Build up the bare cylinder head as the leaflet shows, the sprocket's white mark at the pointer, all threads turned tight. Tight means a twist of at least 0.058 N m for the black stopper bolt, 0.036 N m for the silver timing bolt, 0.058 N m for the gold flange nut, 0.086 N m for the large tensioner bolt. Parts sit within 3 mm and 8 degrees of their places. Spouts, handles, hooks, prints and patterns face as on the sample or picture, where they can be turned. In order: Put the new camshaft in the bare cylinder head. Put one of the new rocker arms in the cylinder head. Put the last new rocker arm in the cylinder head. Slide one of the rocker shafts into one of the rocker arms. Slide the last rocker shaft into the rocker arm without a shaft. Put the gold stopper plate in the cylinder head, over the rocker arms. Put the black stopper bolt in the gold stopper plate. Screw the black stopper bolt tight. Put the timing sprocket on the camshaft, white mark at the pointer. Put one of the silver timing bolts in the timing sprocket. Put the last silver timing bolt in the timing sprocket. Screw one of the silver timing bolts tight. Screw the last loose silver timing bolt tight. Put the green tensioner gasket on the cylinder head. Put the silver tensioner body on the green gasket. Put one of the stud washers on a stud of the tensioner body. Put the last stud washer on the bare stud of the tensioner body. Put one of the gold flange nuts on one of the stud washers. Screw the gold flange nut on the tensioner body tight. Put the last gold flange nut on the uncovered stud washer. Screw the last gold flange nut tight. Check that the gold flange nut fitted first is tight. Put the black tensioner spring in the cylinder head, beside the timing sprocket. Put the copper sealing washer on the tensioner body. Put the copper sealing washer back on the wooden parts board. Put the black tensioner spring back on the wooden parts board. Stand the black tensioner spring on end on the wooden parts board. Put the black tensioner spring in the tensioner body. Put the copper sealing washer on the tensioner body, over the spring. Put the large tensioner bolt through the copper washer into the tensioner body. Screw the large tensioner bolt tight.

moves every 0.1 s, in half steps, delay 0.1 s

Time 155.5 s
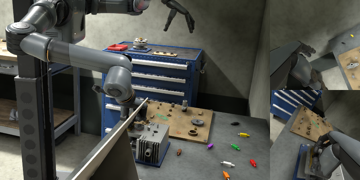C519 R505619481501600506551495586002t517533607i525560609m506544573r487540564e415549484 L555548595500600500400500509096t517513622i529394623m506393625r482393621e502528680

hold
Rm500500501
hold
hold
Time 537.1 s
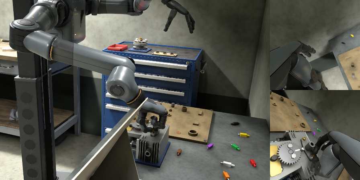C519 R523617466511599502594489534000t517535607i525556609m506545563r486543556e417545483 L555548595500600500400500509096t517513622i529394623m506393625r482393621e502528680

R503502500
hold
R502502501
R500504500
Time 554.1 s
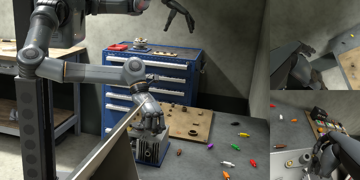C519 R522617465504600496538495407000t517534607i525556609m506544564r486543557e419571493 L555548596500600500400500509096t517513622i529394623m506393625r482393621e502528680

R500500500500552500500t500501500i500499500
R498498499t500499500i500501500
Rt502498500i500503500
R501498498500482500500t502497500i500503500
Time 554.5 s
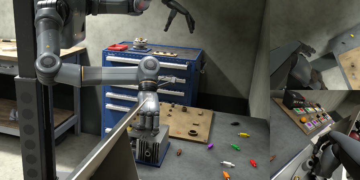C519 R521617466502600495496495400000t515534607i525556609m506544564r486543557e430576498 L555548596500600500400500509096t517513622i529394623m506393625r482393621e502529680

R504498498499440502500i500503500
R504498498500406500500e416454460
R501498498500392500500i500502500m500500502r500499502
R500496500501390498500t500501500m500500506r500499505
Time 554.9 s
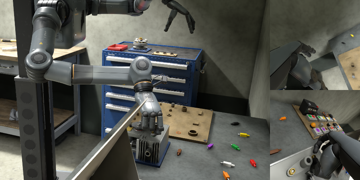C519 R522618465503600496534495406004t517531607i525559609m506544564r486543557e420571493 L556549596500600500400500509096t517513622i529394623m506393625r482393621e502529680

R502498501501390498500m500499507r500498506e448422466
R504498501501394498500m500500506r500499506
R506498499500412497500m500500505r500499505
R504498498500426497500
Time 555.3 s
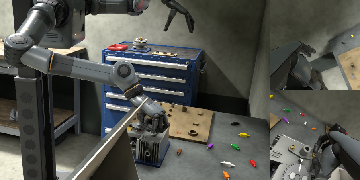C519 R522617465504600500591496458003t517532607i525560609m506543571r487540563e409556486 L555548595500600500400500509096t517513622i529394623m506393625r482393621e502528680

R502496497501438498500
R501494498501462498500m500500501
hold
R500500500500498500500
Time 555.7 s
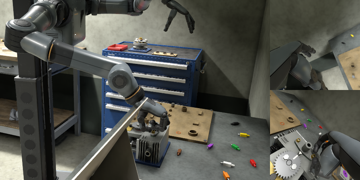C519 R523617465505600502600495501003t517532607i525560609m506544574r487540566e413545483 L555548595500600500400500509096t517513622i529394623m506393625r482393621e502528680

R500500500
R500500500500494500500t500502500i500497500
R500502500499472502500t500504500i499495500
R501502498499448502500
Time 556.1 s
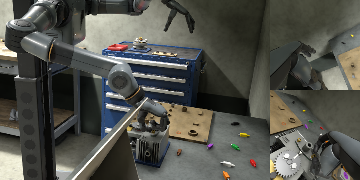C519 R523617465505600502600495504002t517533607i525560609m506544575r487540566e413546483 L555548596500600500400500509096t517513622i529394623m506393625r482393621e502528680

R503502502500438500500t500504501i500499500
R500504503500458500500t500498500i500499499
Rt501502498i500496498m500500499r500500499
Rt502506496i500493496m500500497r500500497
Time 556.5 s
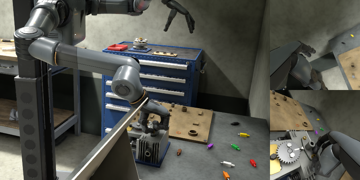C519 R523618465504600504592495538000t517535608i525557609m506544575r487540566e420552484 L555548595500600500400500509096t517513622i529394623m506393625r482393621e502528680

R498502499500506500500t501505498i499495498
R498502499502530501500t501506498i499494498m500500497r500500497
R497502498500554500500t501507497i499494497m500500497r500500497
R496502499500566500500t502507497i500493497m500500497r500500497e461466492
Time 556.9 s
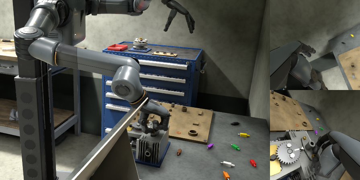C519 R523618465504600504595495531000t517535607i525556609m506544572r487540563e418550484 L555548596500600500400500509096t517513622i529394623m506393625r482393621e502528680

R496504502500568500500t502508496i500493496m500500497r500500497e460508504
R498504503501568498500i499492496m500500497r500501498e464552516
R498504503501570498500
R496502502500582500500t502510495i499491495m500500497r500501498
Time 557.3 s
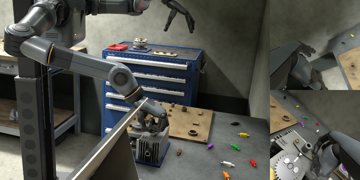C519 R523618465505600501598496482000t516535607i525557609m506544568r487540559e411551485 L555548596500600500400500509096t517513622i529394623m506393625r482393621e502528680

R496502502500598500500
R497502500498610499500
R497502500498610499500m500501498r500501499
R497502500498610499500
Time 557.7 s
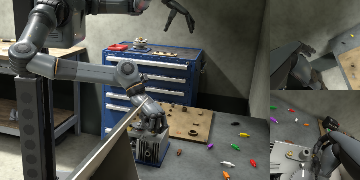C519 R522618465504600498565496424000t516535607i525556609m506544565r487541558e413567491 L555548596500600500400500509096t517513622i529394623m506393625r482393621e502528680

R498502499500610500500t502509496i499492496r500501499
R500500500500578500500t501504498i500496498m500500501
R500500500497534500500t500501500i500501500m500499501r500499501
Rt501499500i500502500r500499501
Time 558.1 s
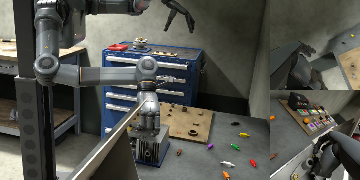C519 R522618466502600496499496400000t515535607i525556609m506545564r486543557e430578500 L555548596500600500400500509096t517513622i529394623m506393625r482393621e502528680

R500498497500498500500t502498500i500503500e497494493
R502498497500466500500t501497500i500503500e466482479
R504498498500424500500
R503498500500398500500t501498500
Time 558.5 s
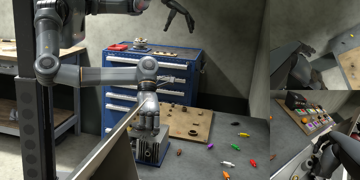C519 R521618465502600495506495400002t516533607i525559609m506544564r487542557e428577498 L555548595500600500400500509096t517513622i529394623m506393625r482393621e502528680

R500498500500390500500t501499500
R501498498501390498500t501500500i500501500m500500504r500499504e434430461
R503498500501390498500m500500506r500499505
R504498501501402498500m500499507r500499506
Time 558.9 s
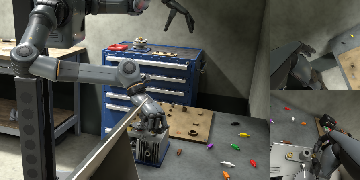C519 R522618465504600498574496433004t517531607i525560609m506544565r487541558e411565490 L555548595500600500400500509096t517513622i529394623m506393625r482393621e502528680

R506496499501416498500m500500506r500500505
R504496498501426498500m500500505r500500504
R502496497501430498500t500505500i499495500m500501503
R503498500500430500500
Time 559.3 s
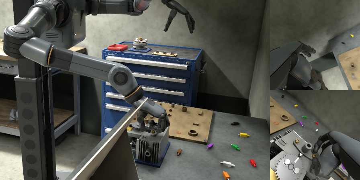C519 R523618465504600501600496492004t517532607i525560609m506543574r487540565e412549484 L555548595500600500400500509096t517513622i529394623m506393625r482393621e502528680

R503500502500430500500i499495500
R502502504501450498500t500503501i500500499
Rt501501499i500497498m500500499
Rt502502498i500496498m500500497r500500498
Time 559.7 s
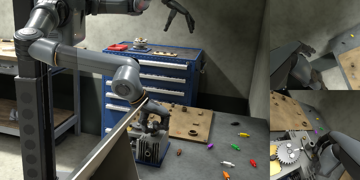C519 R523618465504600504593495537000t517535608i525557609m506544575r487540566e420553485 L555548595500600500400500509096t517513622i529394623m506393625r482393621e502528680

Rt501503498r500500497
Rm500500497
R500504500500504500500r500500498
R498504499499524502500m500500498
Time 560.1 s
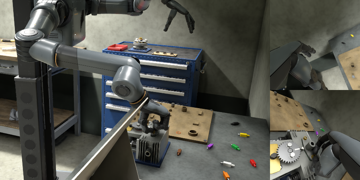C519 R523617466504600504592495539000t517535607i525556608m506544572r487540564e420553485 L555548596500600500400500509096t517513622i529394623m506393625r482393621e502528680

R497504498499552502500
R497504498500568500500e459470493
R496504499500572500500t501504498i500496498m500500499r500501498e459504503
R496504502500572500500
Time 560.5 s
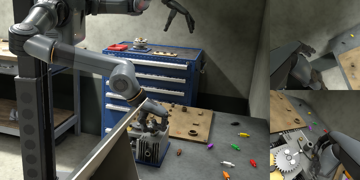C519 R523617465504600502600496508000t517535607i525556609m506544570r487540563e414548484 L555548596500600500400500509096t517513622i529394623m506393625r482393621e502528680

R498504503501574498500t501505498i499495497m500500498r500501498e476558520
R498504503500586497500
R496504502498600499500t502506498i500494497m500500497r500500498
R497504500498608499500t502507498i500493497
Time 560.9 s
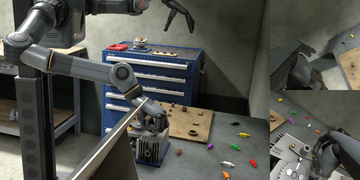C519 R522618465505600500588496453000t517536607i525556608m506544568r487542560e409559487 L555548595500600500400500509096t517513622i529394623m506393625r482393621e502528680

R497504500498610499500e563566535
R497504500498610499500t502508497i500492496m500501498r500501498
R499504502500608500500
R500502500500574500500t501503499i500497499m500500499r500500499
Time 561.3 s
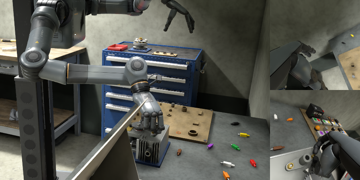C519 R521617465503600496529495404000t517535607i525556609m506544566r487542558e421574495 L555548596500600500400500509096t517513622i529394623m506393625r482393621e502528680

R501502498498530499500t500499500i500501500m500499501r500499501
R501500498i500502500
R501498498500498500500t501498500i500503500
R502498497500464500500t501497500i500503500e466480479
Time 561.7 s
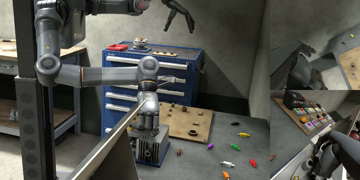C519 R521618466502600495496495400000t516534607i525556609m506544566r487541558e430578499 L555548596500600500400500509096t517513622i529394623m506393625r482393621e502528680

R505500496500420500500
R501498498500396500500t501498500
R500496500498390499500e417440461
R503496500500390497500i500501500m500500501r500500501
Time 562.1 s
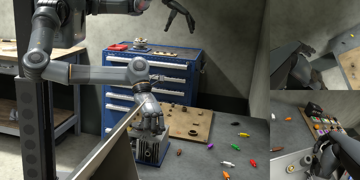C519 R522618465503600497543496410003t517532607i525559609m506544566r487541559e418571494 L556549596500600500400500509096t517513622i529394623m506393625r482393621e502528680

R504498501501388498500t500501500m500500505r500499504
R504498501501402498500i500501500m500500506r500499506
R504496498500418497500m500500506r500499505
R504496498500428497500m500500504r500500504
